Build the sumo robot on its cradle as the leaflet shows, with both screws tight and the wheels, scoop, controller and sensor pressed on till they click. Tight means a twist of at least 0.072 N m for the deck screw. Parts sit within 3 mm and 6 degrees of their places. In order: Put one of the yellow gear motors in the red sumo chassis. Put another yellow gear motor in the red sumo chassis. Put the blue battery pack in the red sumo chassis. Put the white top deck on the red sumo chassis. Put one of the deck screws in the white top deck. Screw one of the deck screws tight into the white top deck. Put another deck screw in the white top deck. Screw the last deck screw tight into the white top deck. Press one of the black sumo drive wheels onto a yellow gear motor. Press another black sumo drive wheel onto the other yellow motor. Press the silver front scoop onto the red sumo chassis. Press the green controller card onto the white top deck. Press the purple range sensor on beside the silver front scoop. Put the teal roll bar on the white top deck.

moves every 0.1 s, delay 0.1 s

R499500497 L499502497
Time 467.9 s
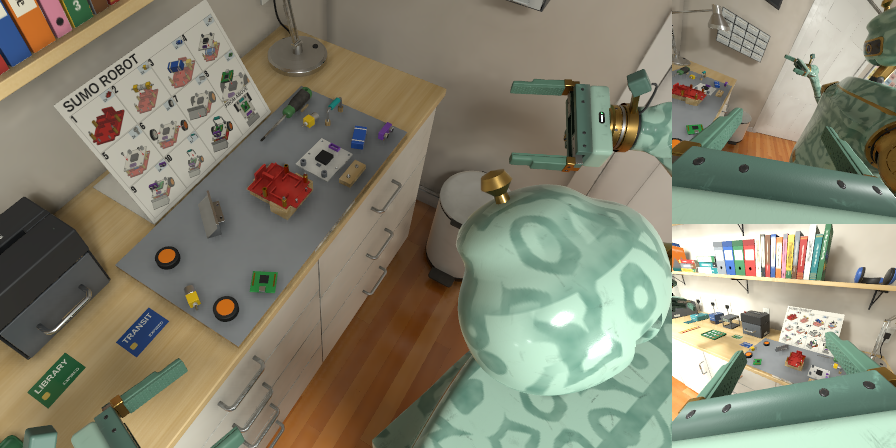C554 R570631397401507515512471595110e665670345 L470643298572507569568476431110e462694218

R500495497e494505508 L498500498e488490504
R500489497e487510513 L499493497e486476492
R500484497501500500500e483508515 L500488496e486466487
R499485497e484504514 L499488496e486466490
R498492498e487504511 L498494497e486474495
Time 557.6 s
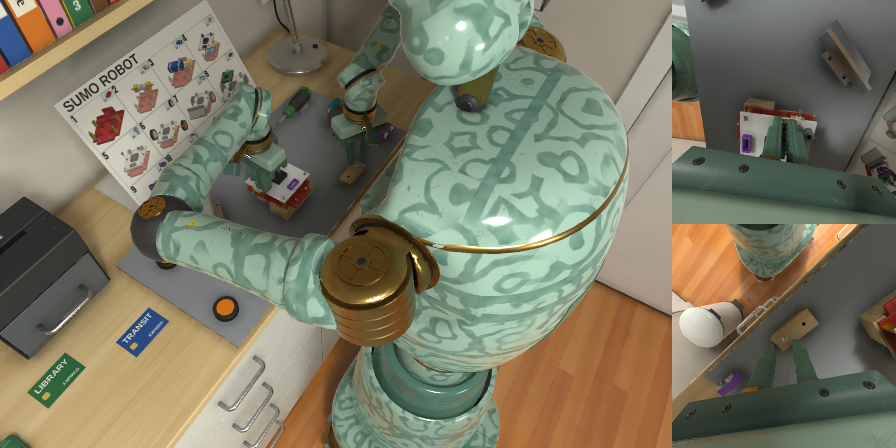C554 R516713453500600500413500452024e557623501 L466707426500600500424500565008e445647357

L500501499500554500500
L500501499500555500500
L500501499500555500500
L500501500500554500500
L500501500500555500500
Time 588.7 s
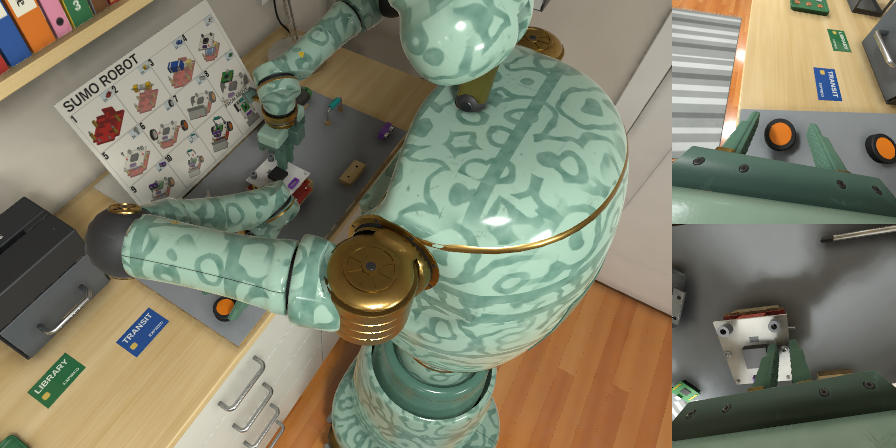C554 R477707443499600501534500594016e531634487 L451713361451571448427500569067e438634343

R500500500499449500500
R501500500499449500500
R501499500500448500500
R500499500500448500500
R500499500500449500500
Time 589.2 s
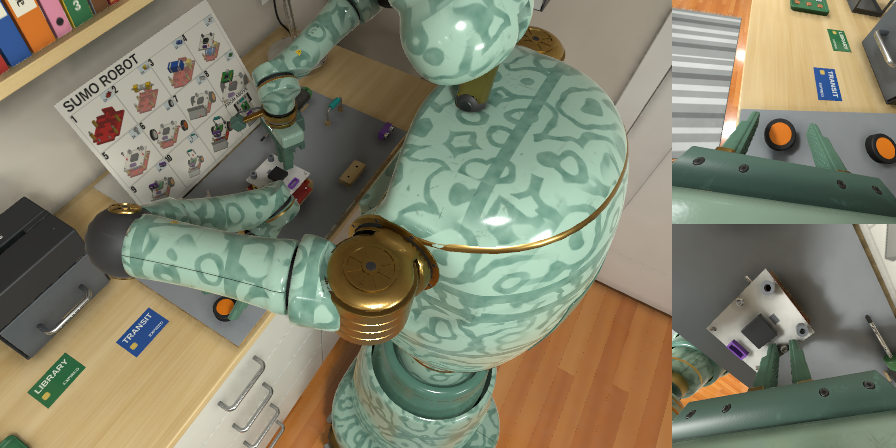C554 R477707444500600500441499581016e530628486 L451713361451571448427500569067e438634343

R501499499500449500500
R501499499499449501500
R501500500499448500500
R500500501500449500500
R500499500500449500500
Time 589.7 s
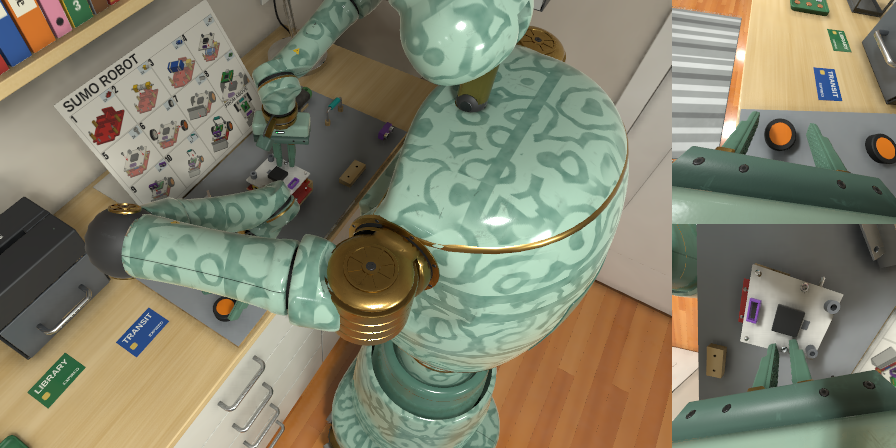C554 R477707444499600500400499496016e529623485 L451713361451571448427500568067e438634343

R500499499500448500500
R500500500500448500500
R501500500500449500500
R501499500500449500500
R500499500500449500500
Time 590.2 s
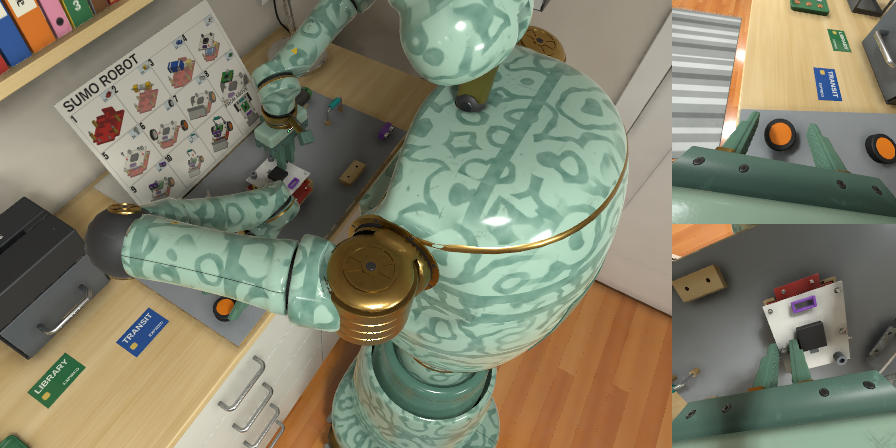C554 R477707444499600501447500415016e527619483 L451713361451571448427500568067e438634343

R500499499499460500500
R500500500500480500500
R501500500
hold
hold
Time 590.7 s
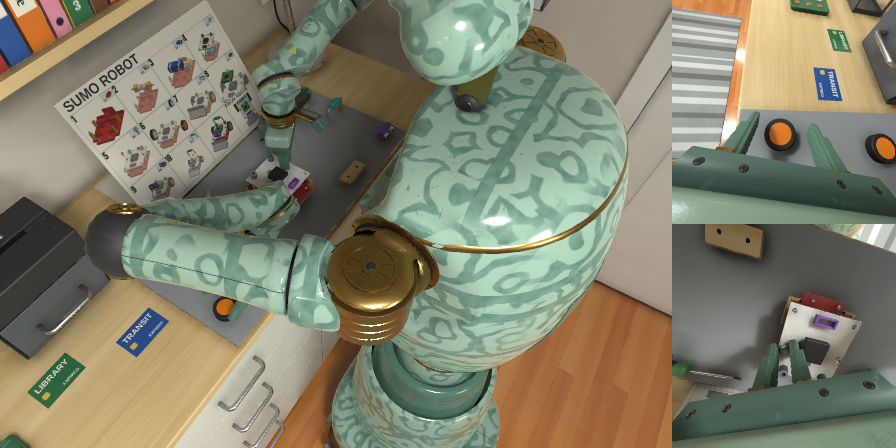C554 R477707444499600501491501400016e527618482 L451713361451571448427500569067e438634343

R500499500500501500484
hold
hold
hold
R500499500500511500500
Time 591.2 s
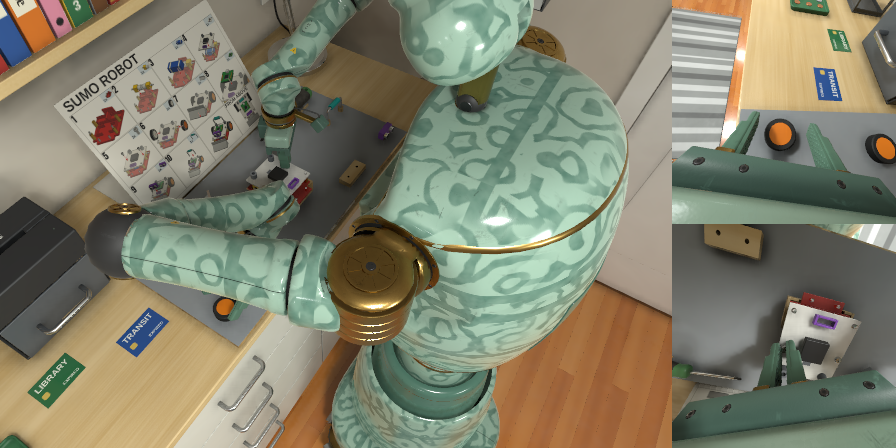C554 R476707444499600501490501400008e527618482 L451713361451571448427500568067e438634343

R500499500500532500500
R500499500500547500500
R500499500500551500500
R500499500500551500500
R500499500500552500500
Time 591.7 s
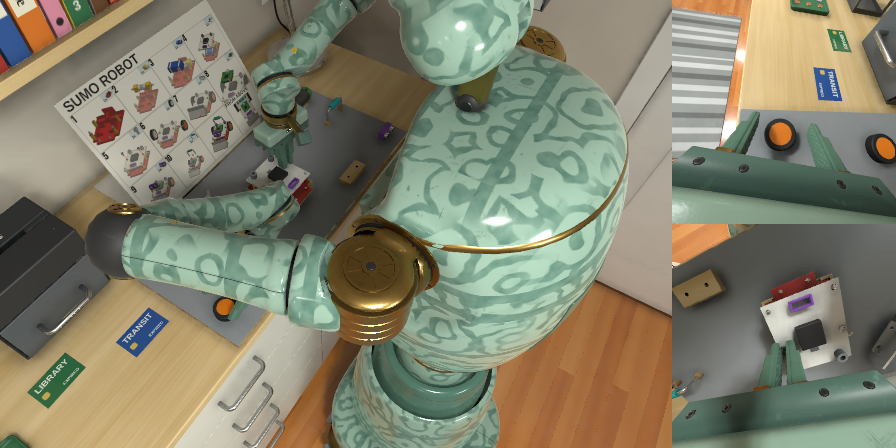C554 R477707444500600500428500431008e527620483 L451713361451571448427500569067e438634343

R500499499501552500500
R500499499501552500500
R500499499500551501500
R500499499500551501500
R500499500500552500500e502504502
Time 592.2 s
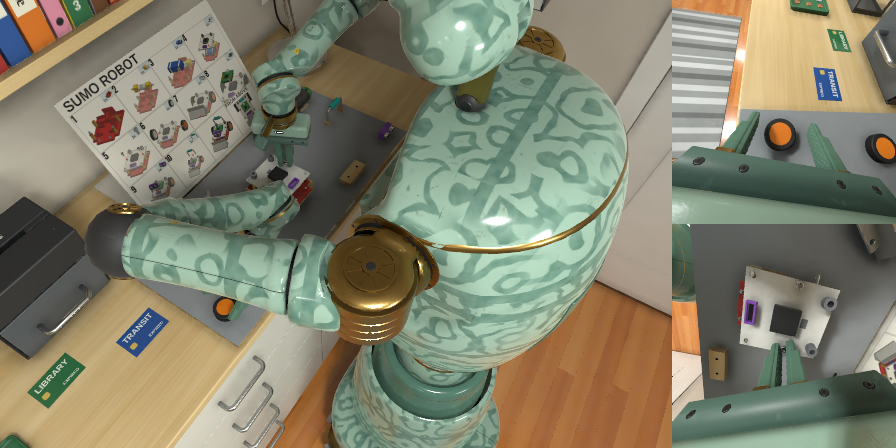C554 R477707444499600500402499521008e529623485 L451713361451571448427500569067e438634343

R500499500500552500500
R500499500500552500500
R500499499500552500500
R500499499500552500500
R500499500500551500500
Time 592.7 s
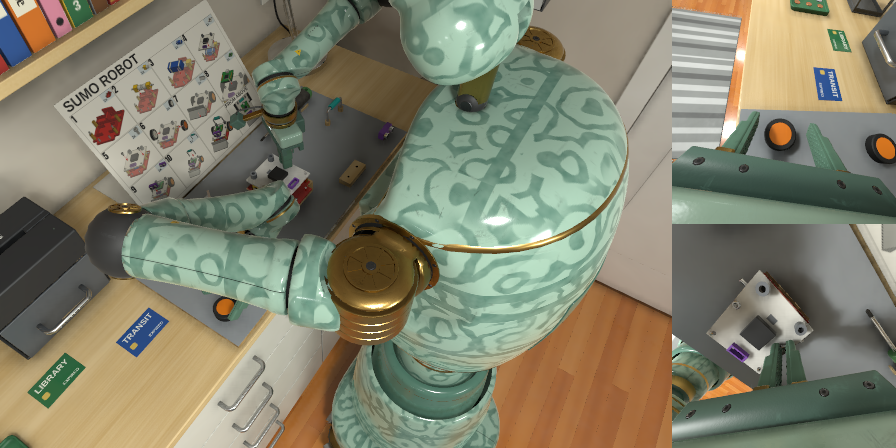C554 R477707444500600500464500593008e530627486 L451713361451571448427500569067e438634343

R500499500500552500500
R500499500500552500500
R500499500501551500500
R500499500501551500500
R500499500500552500500
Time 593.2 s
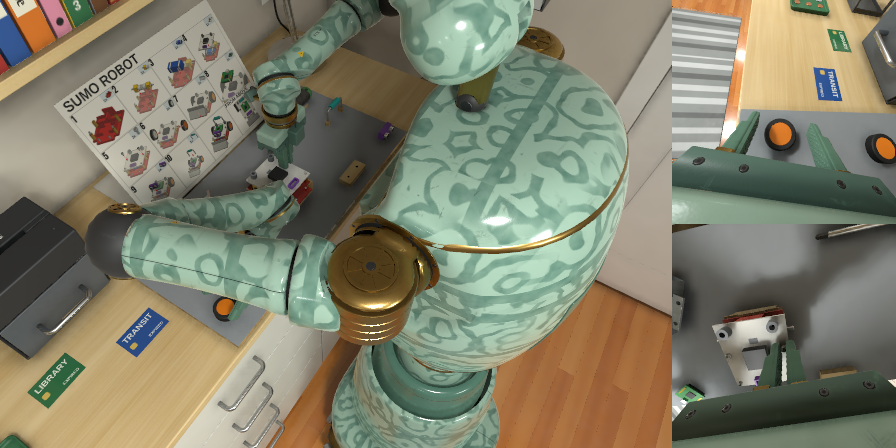C554 R477707444499600501557500582008e531633487 L451713361451571448427500568067e438634343

R500498500500551500500
R500498500500552500500
R500498500500552500500
R500499500500551500500
R500499500500552500500
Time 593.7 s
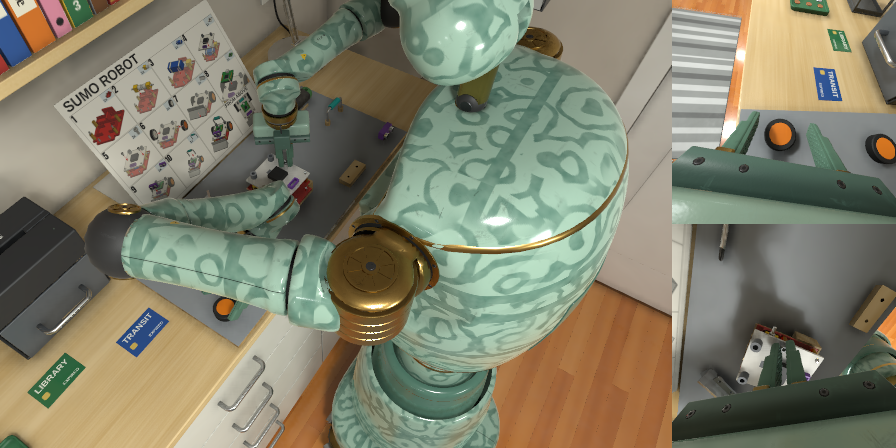C554 R477707443499600500600501498008e533639488 L451713361451571448427500568067e438634343

R500499500500552500500
R500499500500551500500
R500499500500540500500
R500499500500519500500
hold
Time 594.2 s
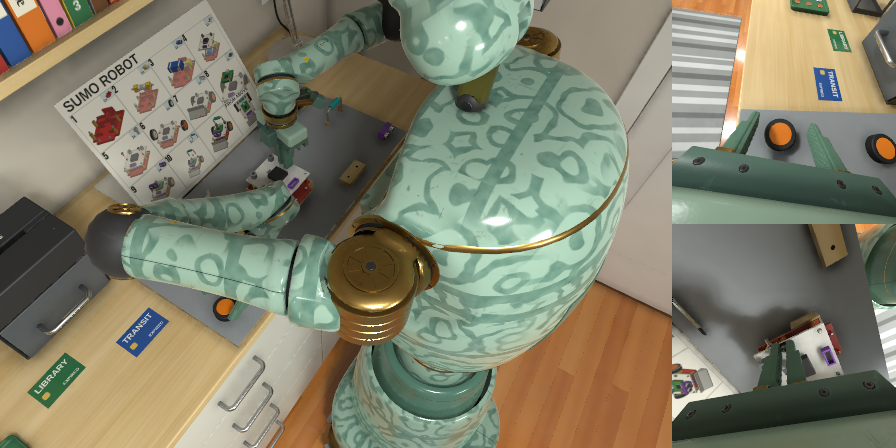C554 R477707444499600501565501424008e534646487 L451713361451571448427500568067e438634343

R500499500500500500500
hold
R500499500500499500515
R500499500500499500508
hold
hold
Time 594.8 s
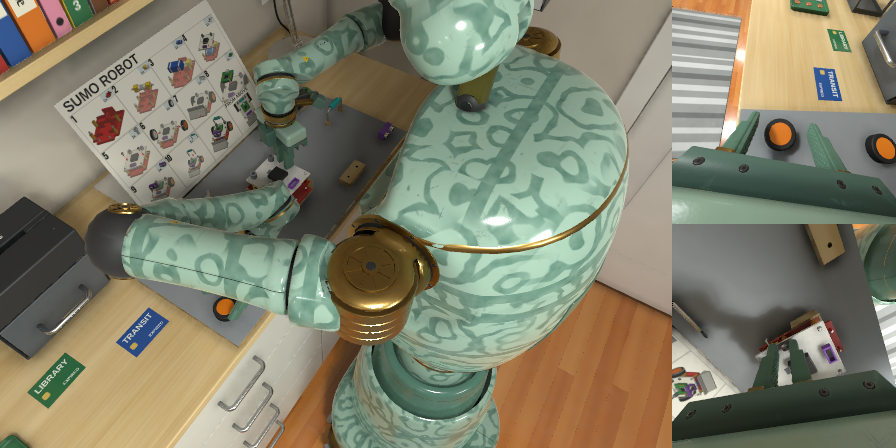C554 R476707444499600500564501423016e534646487 L451713361451571448427500569067e439634343

R501499499500488500500
R501499499500467500500
R501500499500453500500
R500500500500449500500
R500499500500448500500
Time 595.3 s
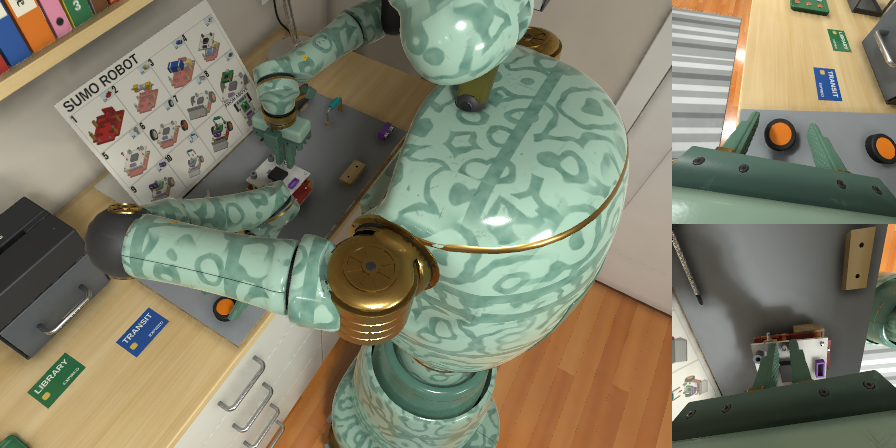C554 R477707443499600501594501465016e533643487 L451713361451571448427500569067e438634343

R500499500500448501500
R501500500499449501500
R501500500500448500500
R500499500500448500500
R500499499500449500500
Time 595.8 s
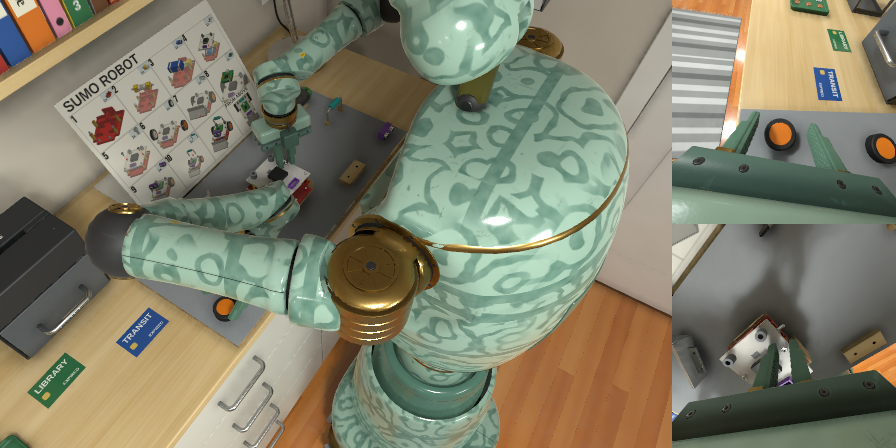C554 R477707444499600500581500559016e532636487 L451713361451570448427500569067e439634343

R501499500500449500500
R501499500500448500500
R501500499500448500500
R500499499500449500500
R500499500499448500500
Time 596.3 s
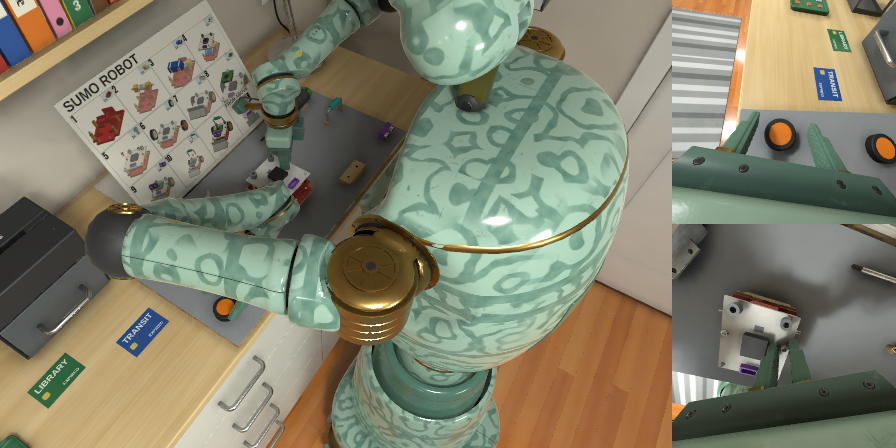C554 R477707443500600501496499600016e530630486 L451713361451571448427500569067e439634343

R500499501499448500500
R501500500500448501500
R500499499500449501500
R501499499500449500500
R500499500500449500500
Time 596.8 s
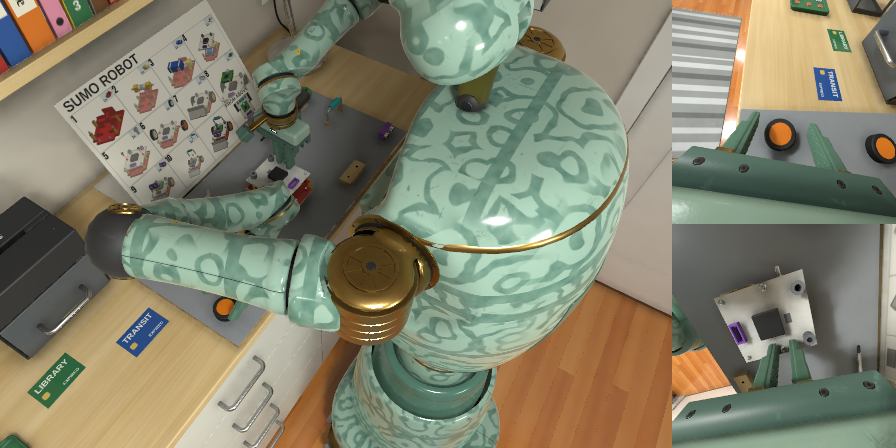C554 R476707443499600501414499552016e529625485 L451713361451571448427500568067e439634343

R500500500500448500500
R501500500500449500500
R501500500500449500500
R500499500500448500500
R500499500500448500500
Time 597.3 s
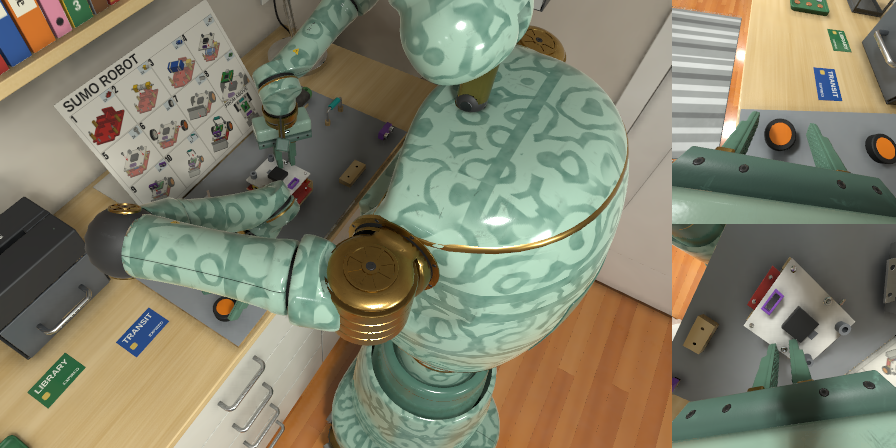C554 R477707444499600501409499458016e528621484 L451713361451571448427500568067e439634343

R501500500500448500500
R501499500500448500500
R500499500500448500500
R500500500500460499500
R500499499500482500500
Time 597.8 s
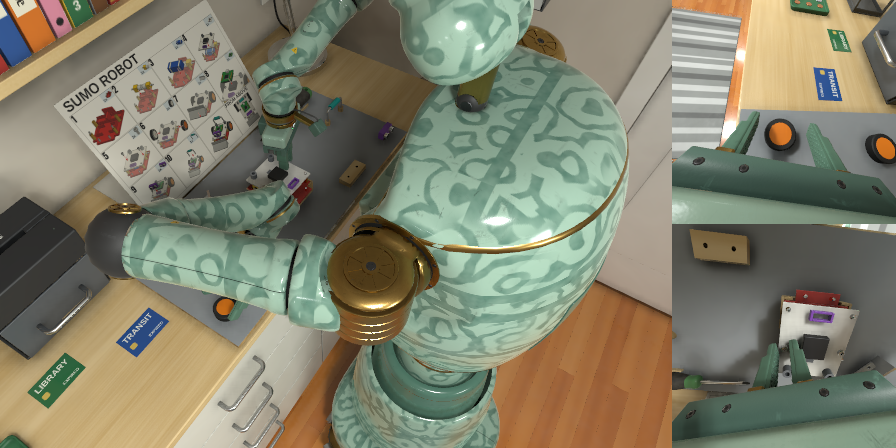C554 R477707444499600500483500401016e527618483 L451713361451571448427500568067e438634343

R501499499500495500500
hold
hold
R500500500500501500484
hold
R500499500500500500500
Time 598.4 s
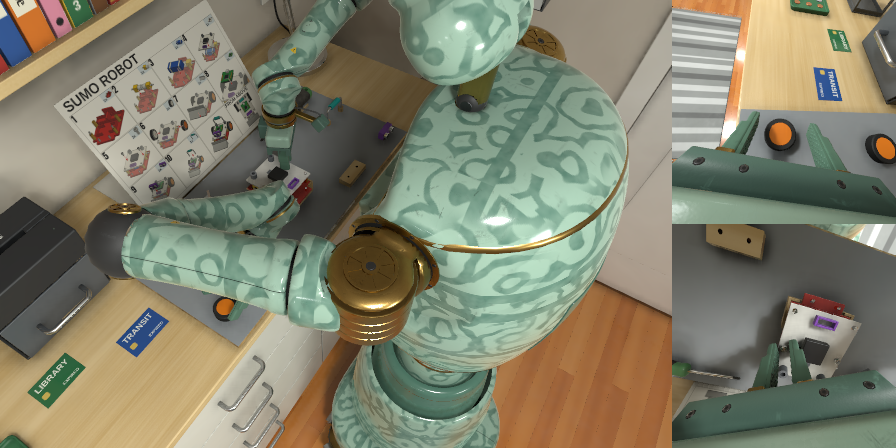C554 R477707444499600500492500400014e527617482 L451713361451571448427500569067e438634343

hold
R500499500500512500500
R500499500500532500500
R500499500500547500500
R500499500500552500500
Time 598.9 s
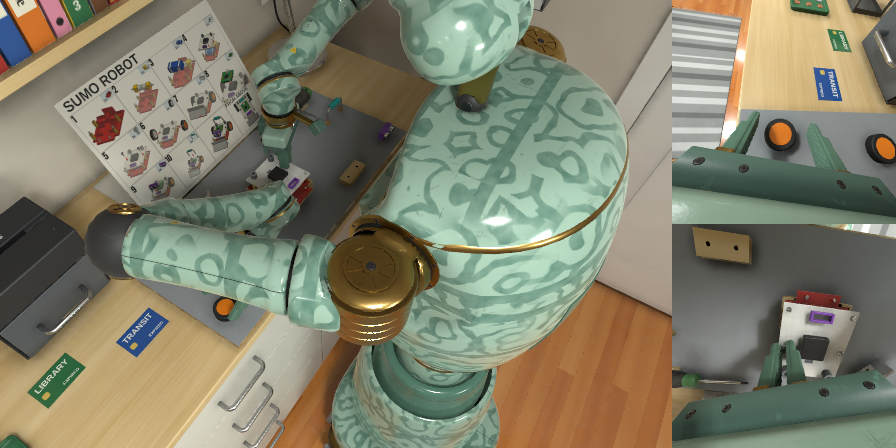C554 R477707444500600500470500404008e527618482 L451713361451571448427500569067e438634343

R500499500500551500500
R500499500500551500500
R500499500501552500500
R500499500501552500500
R500499500500551500500
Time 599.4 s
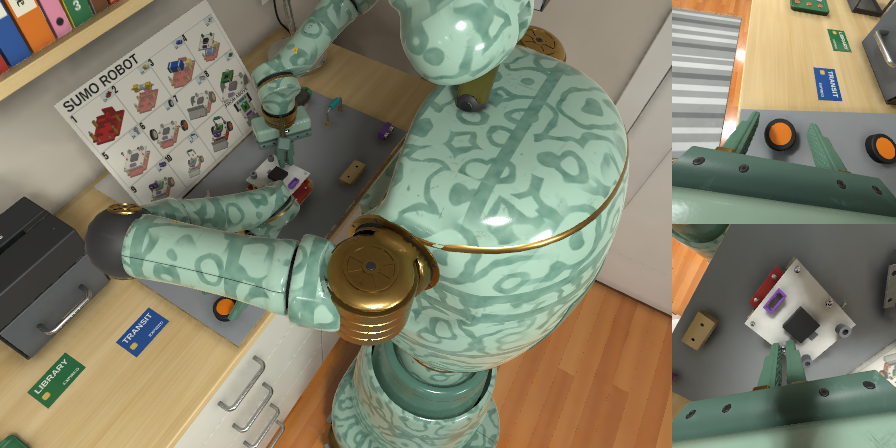C554 R477707444500600500404500472008e528621484 L451713361451571448427500569067e438634343

R500499500500552500500
R500499500500552500500
R500499500501551500500
R500499500501552500500
R500499500500552500500
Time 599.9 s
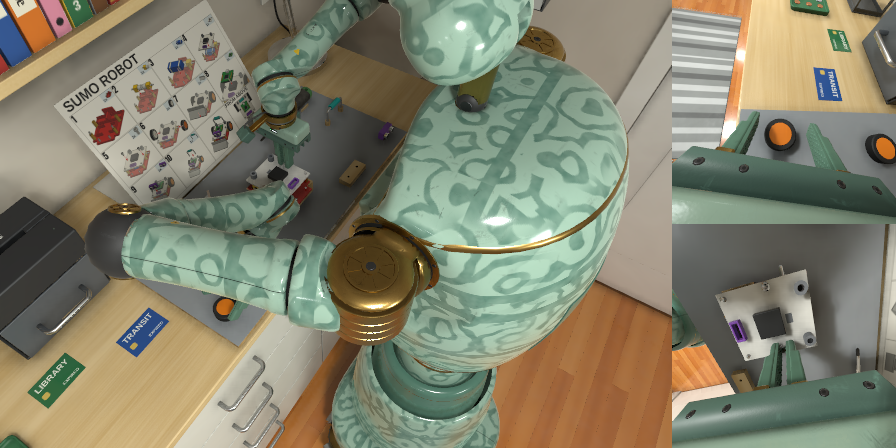C554 R477707444500600500423500564008e529625485 L451713361451571448427500569067e438634343

R500499499500552501500
R500499500500552500500
R500499500500552500500
R500499500501551500500
R500498500501551500500
